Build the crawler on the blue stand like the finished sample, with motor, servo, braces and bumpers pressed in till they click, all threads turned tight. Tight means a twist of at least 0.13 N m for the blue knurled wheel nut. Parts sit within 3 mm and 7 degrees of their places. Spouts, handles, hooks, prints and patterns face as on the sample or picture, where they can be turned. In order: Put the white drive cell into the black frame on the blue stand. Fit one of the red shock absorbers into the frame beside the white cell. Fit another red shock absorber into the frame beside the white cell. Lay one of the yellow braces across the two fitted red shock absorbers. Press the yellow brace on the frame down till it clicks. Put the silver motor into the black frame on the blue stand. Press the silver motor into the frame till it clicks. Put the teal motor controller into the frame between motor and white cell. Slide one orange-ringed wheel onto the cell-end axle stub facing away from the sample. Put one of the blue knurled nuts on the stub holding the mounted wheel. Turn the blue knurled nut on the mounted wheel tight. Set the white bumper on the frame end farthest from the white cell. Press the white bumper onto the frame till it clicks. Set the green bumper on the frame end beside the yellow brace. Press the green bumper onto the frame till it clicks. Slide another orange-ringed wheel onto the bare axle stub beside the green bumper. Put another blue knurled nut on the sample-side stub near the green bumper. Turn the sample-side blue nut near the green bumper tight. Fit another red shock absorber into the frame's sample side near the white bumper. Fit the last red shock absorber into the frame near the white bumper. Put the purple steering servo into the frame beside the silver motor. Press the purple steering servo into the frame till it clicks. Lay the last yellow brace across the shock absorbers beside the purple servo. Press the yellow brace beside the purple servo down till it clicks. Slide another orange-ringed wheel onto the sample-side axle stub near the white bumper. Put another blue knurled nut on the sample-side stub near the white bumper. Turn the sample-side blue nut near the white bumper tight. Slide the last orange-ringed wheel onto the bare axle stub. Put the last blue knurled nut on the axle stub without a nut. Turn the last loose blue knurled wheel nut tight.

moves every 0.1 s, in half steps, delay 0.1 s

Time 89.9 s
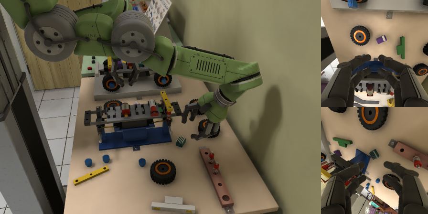C537 R527648413453585523534541416043t518471647i518529647m482529647r482471647e486563392 L468635465503598483598500517016t518516646i518484646m482484647r482516647e391586487

R493516515462570525500
R490518517462568525500
R488520517462566525500
R486524517466556523500
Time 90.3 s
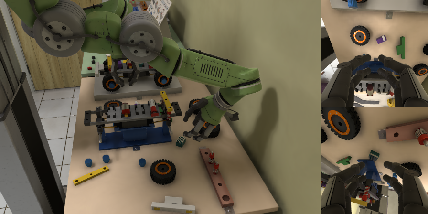C537 R526652417448582523482516403043t518471647i518529647m482529647r482471647e490564394 L468635465503598483598500517016t518516646i518484646m482484647r482516647e391586487

R486526517474544518500
R487522513483526511500
R487514509492512503500
R492506503
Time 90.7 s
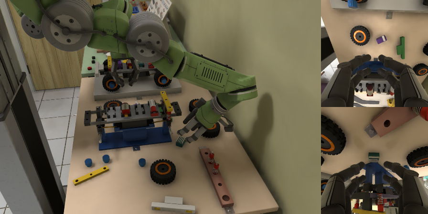C537 R523657420446581524460500408043t518471647i518529647m482529647r482471647e492565396 L468635465503598483598500517016t518516646i518484646m482484647r482516647e391586487

R494502501
R498500500500500500500
hold
hold
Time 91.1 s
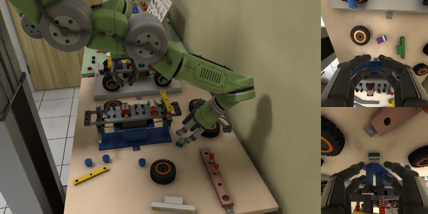C537 R523657420446581524459500409043t518471647i518529647m482529647r482471647e492565396 L468635465503598483598500517016t518516646i518484646m482484647r482516647e391586487

hold
hold
hold
R492502501e492512499
R488510503500502500500e486518499
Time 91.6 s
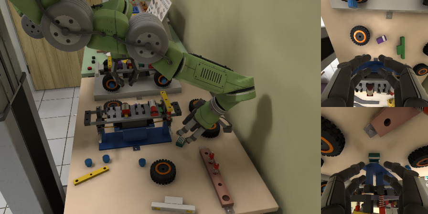C537 R523657420446581524459500409043t518471647i518529647m482529647r482471647e491566396 L468635465503598483598500517016t518516646i518484646m482484647r482516647e391586487

R481520506500506500500e476530498
R479526510500510500500e468538497
R473532512500510500500e468540497
R475532512
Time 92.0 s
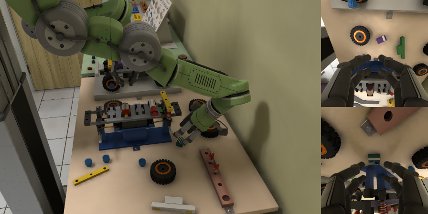C537 R519662422447581526455500411043t518471647i518529647m482529647r482471647e485574396 L468635465503598483598500517016t518516646i518484646m482484647r482516647e391586487

R481524508
R488514505t500503500i500497500m500496500r500503500
R492508501t500509500i500491500m500491500r500509500
Rt500512500i500488500m500488500r500512500
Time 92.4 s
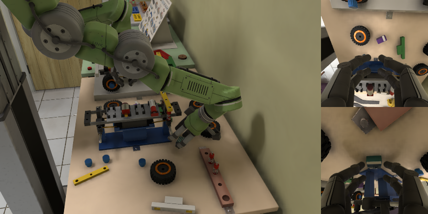C537 R516667424448581527454500411041t518472647i518528647m482527647r482472647e484576396 L468635465503598483598500517016t518516646i518484646m482484647r482516647e391586487

R498500500t500506499i500491498m500491498r500509498
Rt500512495i500481493m500482493r500518493
Rt500520491i500469486m500474487r500525487
Rt500523490i500468485m500475487r500524488
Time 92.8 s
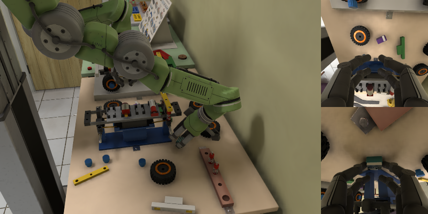C537 R516667424448581527454500411030t518477647i518523647m482512643r482488643e484576396 L468635465503598483598500517016t518516646i518484646m482484647r482516647e391586487

Rt500525490i500466484m500483491r500517492
hold
Rm500485493
hold
R500498498
R508492495
R519486488500500498500
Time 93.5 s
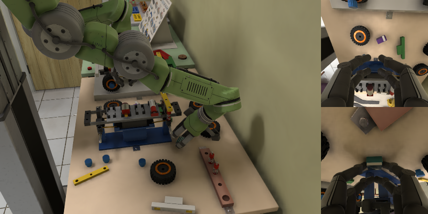C537 R516667423448581527454500411029t518478646i518523646m482505641r482494641e485575396 L468635465503598483598500517016t518516646i518484646m482484647r482516647e391586487

R536472481505494494500
R544460476509484489500
R540454477518468477500e489498489
R528454482525452466500e459522490
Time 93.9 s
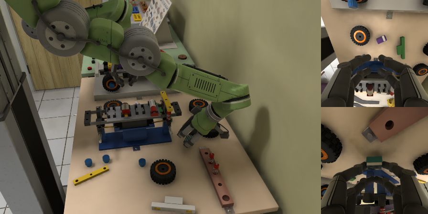C537 R525661419451583527461507408029t518478646i518523646m482505641r482494641e487573394 L468635465503598483598500517016t518516646i518484646m482484647r482516647e391586487

R515458487528440458500e444528493 Le500498500
R509462493526436458500e444530495
R504466496522434458500e446528497 Le502506500
R504468498520432458500e448530497
